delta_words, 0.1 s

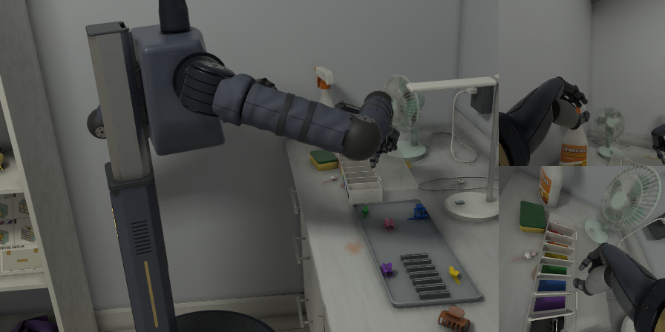R 300 674 1548, -9 100 1, 42 3 91, 9, tips 15 30 125, 15 64 125, 6 44 73, -10 40 66, -22 39 59. L 28 521 1758, 98 13 -16, -20 86 -48, 15, tips 15 -32 124, 21 -62 125, 4 -62 125, -13 -62 121, -28 -64 109. Base. Camera 753, -3 39 92, 100 8 0

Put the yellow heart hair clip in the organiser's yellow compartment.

R right 8 down 1 near 53 tipnear 2 cw 7 tipright 3 close 1t500499500i500501500m500499501r500500500l500500500 L right 0 tipaway 0 open 1t501500500m500500500l500500500 B500500500
